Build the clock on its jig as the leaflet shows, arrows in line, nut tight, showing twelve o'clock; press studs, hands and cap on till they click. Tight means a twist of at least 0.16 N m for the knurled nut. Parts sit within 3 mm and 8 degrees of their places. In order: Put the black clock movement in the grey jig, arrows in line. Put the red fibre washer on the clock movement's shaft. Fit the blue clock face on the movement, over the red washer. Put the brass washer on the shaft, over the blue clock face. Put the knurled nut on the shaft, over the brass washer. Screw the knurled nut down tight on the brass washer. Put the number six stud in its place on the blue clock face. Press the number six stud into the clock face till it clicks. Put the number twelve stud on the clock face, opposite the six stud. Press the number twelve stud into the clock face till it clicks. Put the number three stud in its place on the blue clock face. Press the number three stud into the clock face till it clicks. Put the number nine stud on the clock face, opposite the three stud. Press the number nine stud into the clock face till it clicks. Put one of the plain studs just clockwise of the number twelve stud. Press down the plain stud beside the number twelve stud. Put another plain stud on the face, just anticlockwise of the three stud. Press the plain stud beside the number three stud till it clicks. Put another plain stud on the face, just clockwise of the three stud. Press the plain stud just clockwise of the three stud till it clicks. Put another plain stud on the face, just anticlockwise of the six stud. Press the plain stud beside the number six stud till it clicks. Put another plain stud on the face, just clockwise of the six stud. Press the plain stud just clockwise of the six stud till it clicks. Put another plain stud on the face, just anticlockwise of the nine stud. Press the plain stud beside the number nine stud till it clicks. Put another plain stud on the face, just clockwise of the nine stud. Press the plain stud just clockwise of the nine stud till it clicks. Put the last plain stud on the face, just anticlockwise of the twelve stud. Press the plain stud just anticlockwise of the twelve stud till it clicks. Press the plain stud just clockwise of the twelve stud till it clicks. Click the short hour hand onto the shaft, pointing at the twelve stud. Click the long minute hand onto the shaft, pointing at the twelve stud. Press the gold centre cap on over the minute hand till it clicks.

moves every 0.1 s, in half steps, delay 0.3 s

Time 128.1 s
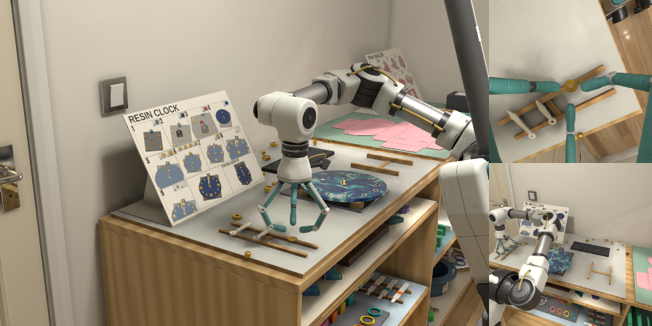C518 R531642552500600500490500400035t500476667i521512667m479512667e583565624

R501512498
R503526499
R503534499
R501530498
R501520498
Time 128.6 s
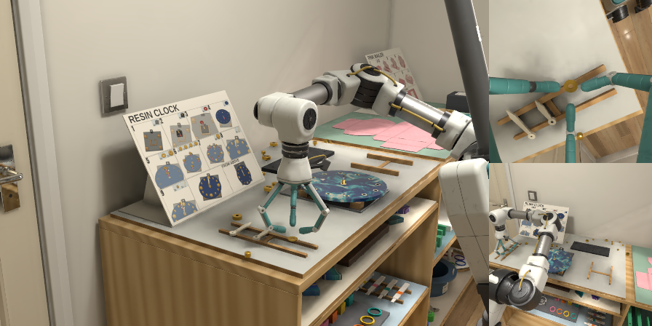C518 R531643552500600500490500400035t500476667i521512667m479512667e583566624

hold
hold
hold
hold
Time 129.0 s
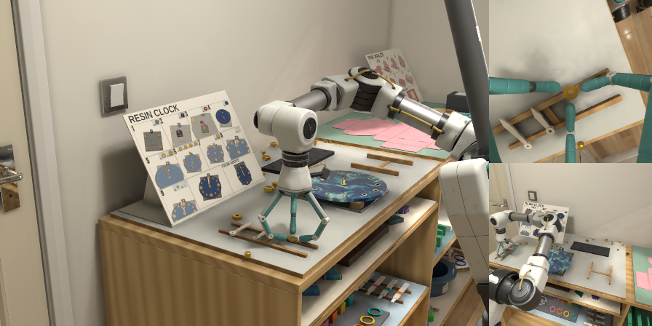C518 R531648552500600500490500400035t500476667i521512667m479512667e583568624

Rt500505500i496498500m504498500
hold
Rt500505500i496498500m504498500
Rt500505500i496497500m504498500
Rt500505500i496497500m504497500
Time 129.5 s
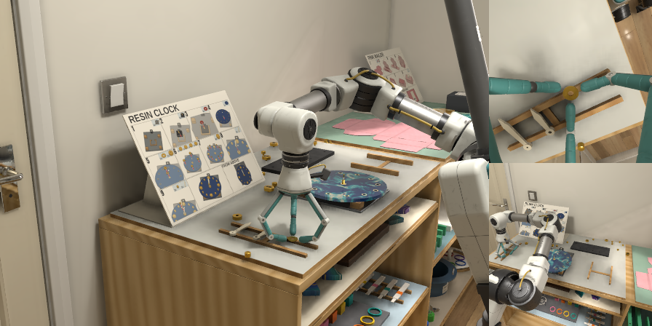C518 R531648552500600500490500400030t500479667i519511667m481511667e582568625

Rt500505500i496497500m504497500
Rt500505500i496498500m504497500
Rt500501500i499500500m501500500
Rt500502498i496498497m504498497
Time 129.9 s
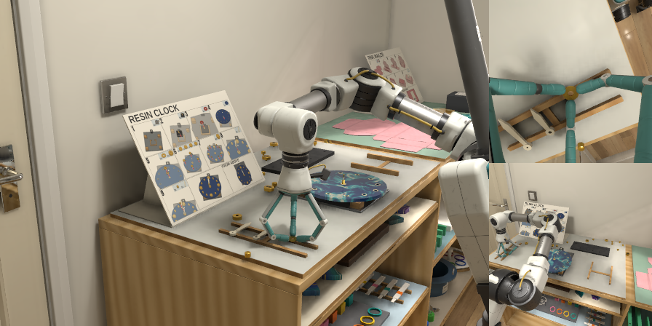C518 R531648552500600500490500400018t500486667i514508667m486508667e582568625

Ri495497497m505497497
R499494497
R501486496
R501466496m505498498
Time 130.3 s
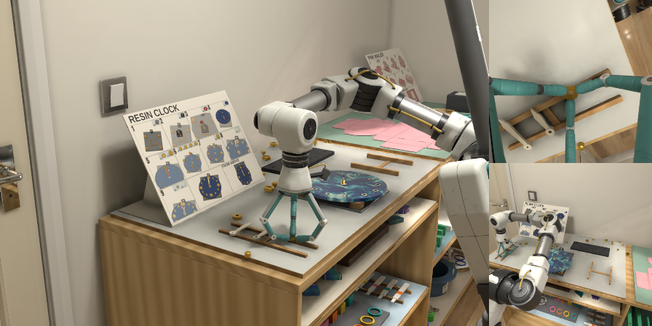C518 R531648552500600500490500400017t500487667i514508667m486508668e583568625

R501446498
R506422509
R515406525
R529410549
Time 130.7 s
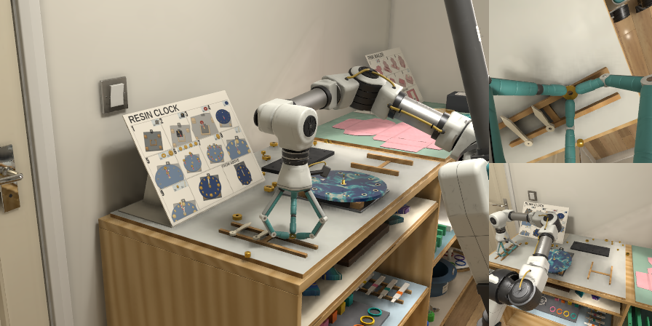C518 R531645552500600500491500400017t500487667i514507667m486507667e583567624

R546434578
R557462600
R563482614
R566492619
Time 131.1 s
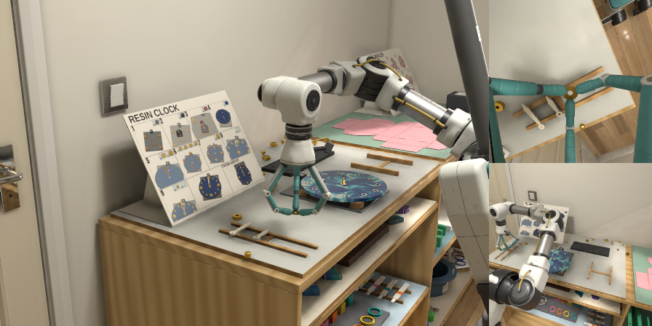C518 R534632557499600500491500400017t500487667i514507667m486507668e587561626

R568496617
R568498617
R568498617
R568498617
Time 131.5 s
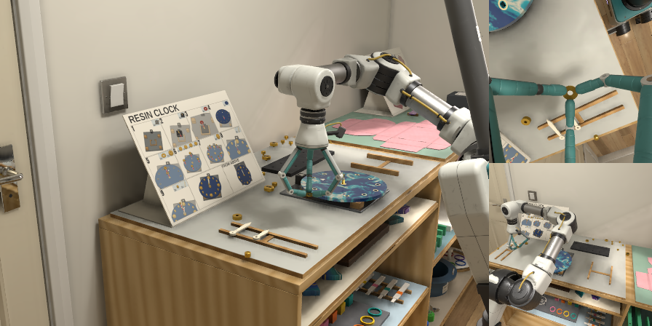C518 R544629575499600500490500400017t500487667i514507667m486507668e599560642

R568498617
R566498616
R565498618e609528560
R564498615e612526553
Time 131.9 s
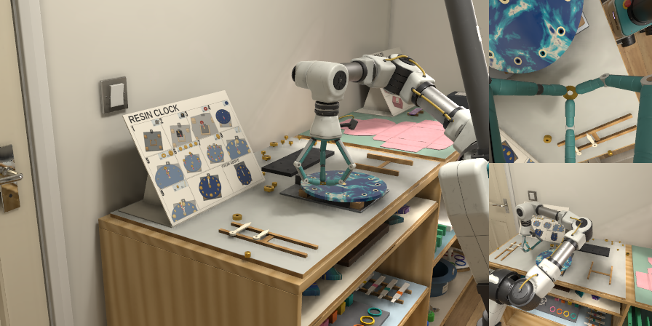C518 R555629595499600500491500400017t500487667i514507667m486507668e615563657

R563500614
R559506601
R550516586
R536520561
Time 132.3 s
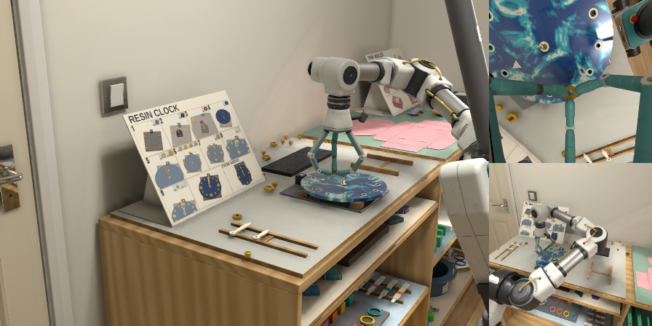C518 R565629614499600500491500400017t500487667i514507667m486507668e633568667

R521514534
hold
hold
hold
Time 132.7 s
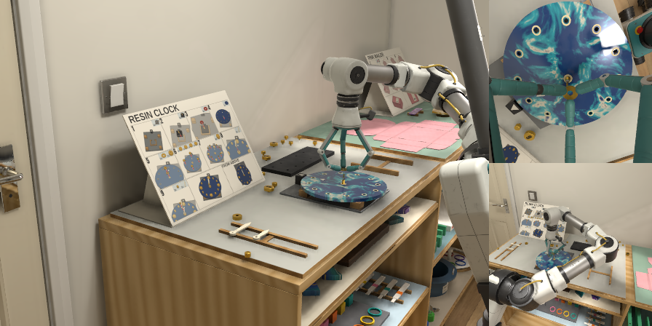C518 R573631628499600500491500400017t500487667i514507667m486507668e648573673

R501504496
R499510494
R499518494
R501522496
R501526496
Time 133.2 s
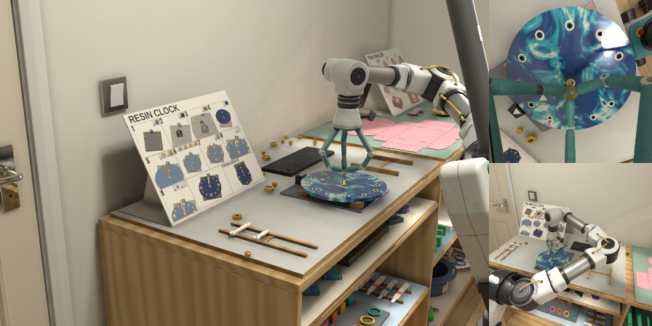C518 R574632629500600500491500400017t500487667i514507667m486507668e649574673

R501526498
R499528497
R499528497
R499524497
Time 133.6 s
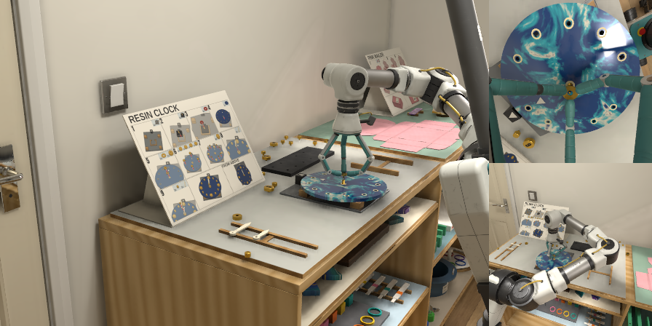C518 R574636629500600500491500400017t500487667i514507667m486507668e649575674

R501518498
R501512498
hold
hold
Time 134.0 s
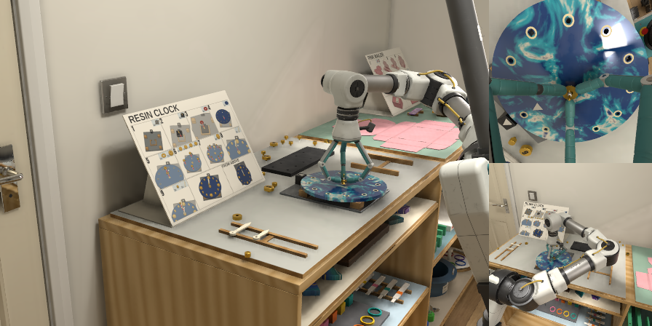C518 R574640629500600500491500400017t500487667i514507667m486507668e649577674

hold
Rt500501500i498499499m503499499
Rt500500501i499500500m501500500
Rt500499500i501501500m499501500
Rt500498500i502501500m498501500
Rt500497500i503501500m497501500
Rt500496500i503502500m497502500
Rt500494501i505503501m495503501
Rt500495501
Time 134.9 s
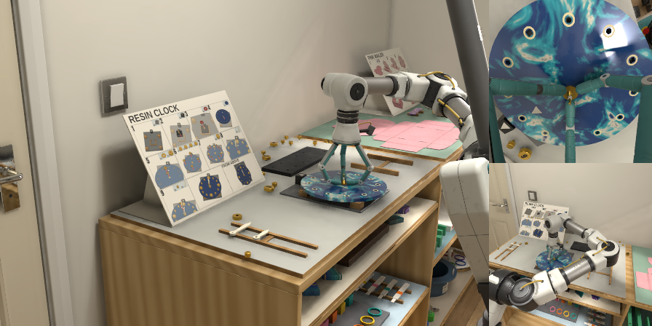C518 R574642629500600500490500400018t500486666i514508667m486508667e649578675

Rt500496501i504502501m496502501
Rt500497501
hold
hold
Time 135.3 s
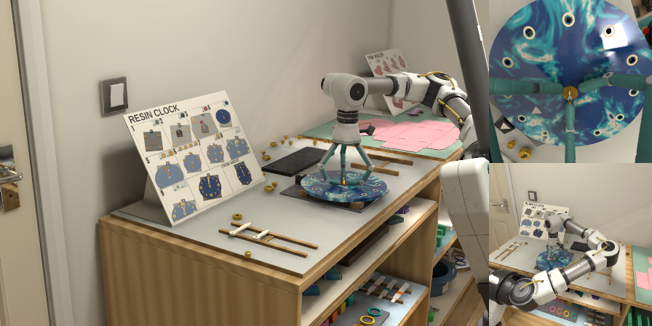C518 R574642629500600500490500400028t500481666i518510667m482510667e649578675

R499494497t500499501i499500500m501500500
R499486497t500503499i495498498m505498498
R499470497t500505498i492496497m508496497
R501452496t500500501i500500501m500500501e505482496
R501434496t500497502m497502502e505474493
R499418497e502466489
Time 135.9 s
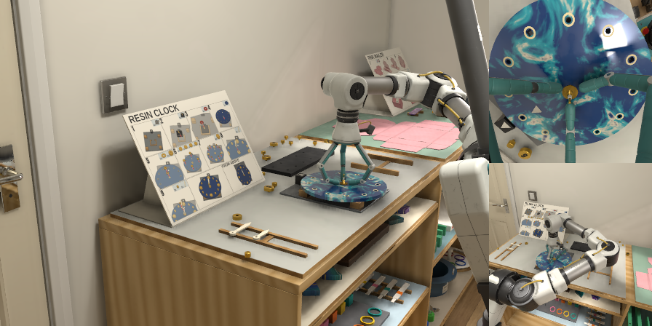C518 R574641629500600500491500400026t500481666i517510666m483510666e649578675

R499412497m499501500e502466489
R501418496e501470488
R502440497
R499464497
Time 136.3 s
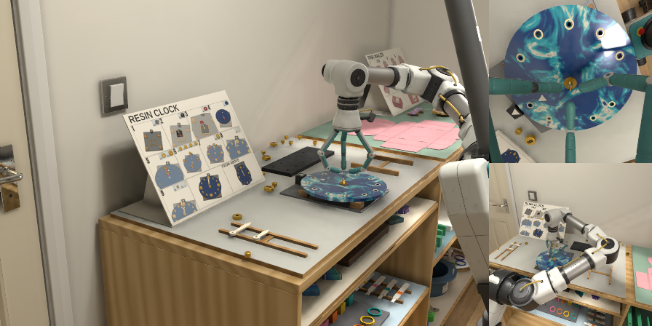C518 R574631629500600500490500400029t500479668i518510668m482510668e649574673

R502482497
hold
hold
hold
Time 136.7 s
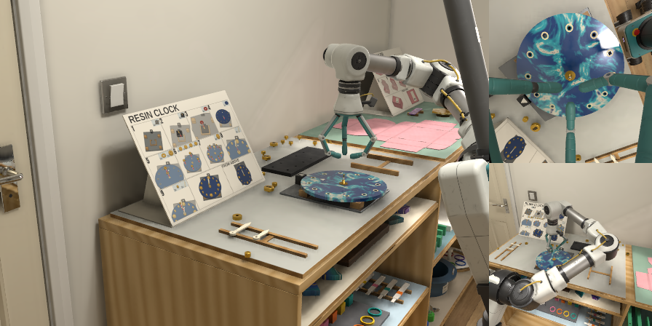C518 R574621629500600500491500400029t500479668i518510668m482511667e649569672

Rm500500501
Rt500491510i507504510m493504510
Rt500467526i527516526m473515526
Rt500442530i549529530m450528530
Rt500443519i554531519m446531519
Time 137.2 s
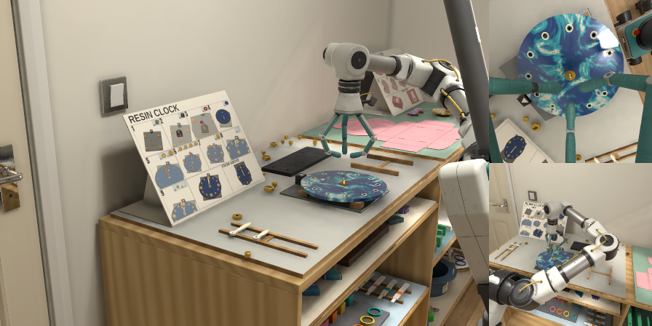C518 R574621629500600500491500400030t500479668i518510668m482511668e649569672

Rt500466506
Rt500483499i516509499m485509499
Rt500493499
hold
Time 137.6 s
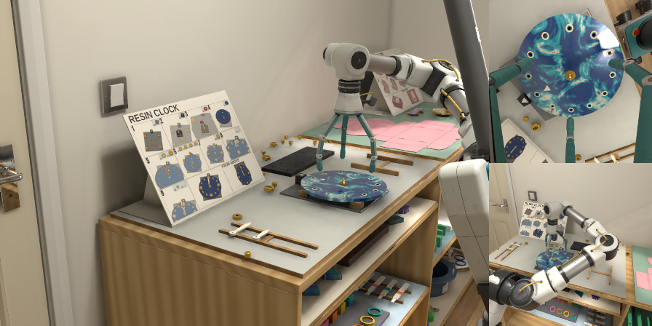C518 R574621629500600500491500400161t500414700i576544700m424543700e649569672

Rt500504500i497498500m504498500
Rt500513503i489494503m512493503
Rt500523506i480489506m520489506
Rt500523505i480488505m520489505
